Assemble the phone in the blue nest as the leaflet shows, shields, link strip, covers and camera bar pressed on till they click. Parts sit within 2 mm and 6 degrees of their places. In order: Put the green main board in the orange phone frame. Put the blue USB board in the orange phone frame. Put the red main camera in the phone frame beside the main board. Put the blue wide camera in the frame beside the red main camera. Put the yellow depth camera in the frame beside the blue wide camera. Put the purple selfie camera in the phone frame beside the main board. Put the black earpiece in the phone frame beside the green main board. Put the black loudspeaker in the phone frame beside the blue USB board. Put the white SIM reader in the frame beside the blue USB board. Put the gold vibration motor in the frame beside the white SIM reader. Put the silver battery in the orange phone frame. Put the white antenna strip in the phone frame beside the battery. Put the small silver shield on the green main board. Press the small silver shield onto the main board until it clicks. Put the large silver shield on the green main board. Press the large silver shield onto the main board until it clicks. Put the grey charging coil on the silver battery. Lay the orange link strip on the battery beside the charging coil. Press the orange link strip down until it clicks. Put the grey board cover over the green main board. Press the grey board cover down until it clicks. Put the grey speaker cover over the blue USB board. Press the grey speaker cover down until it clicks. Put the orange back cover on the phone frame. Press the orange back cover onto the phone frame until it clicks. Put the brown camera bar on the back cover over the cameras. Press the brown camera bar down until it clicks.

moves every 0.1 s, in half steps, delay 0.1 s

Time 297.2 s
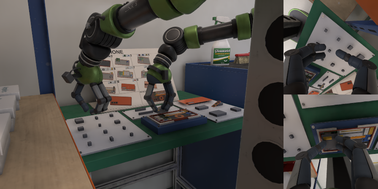C513 R515554423503600498589498546022t500480645i512520647m488520647e607473402 L463548391500600500416500554022t500520630i512481631m488481631e534464322

R500510500
hold
hold
hold
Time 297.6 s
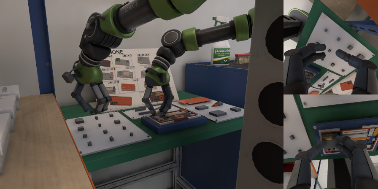C513 R514556422503600498589499546022t500480645i512520647m488520647e605473403 L463548391500600500416500554022t500520630i512481631m488481631e534464322

hold
R503504499
R503508499500502500500
R503510499
R501510498
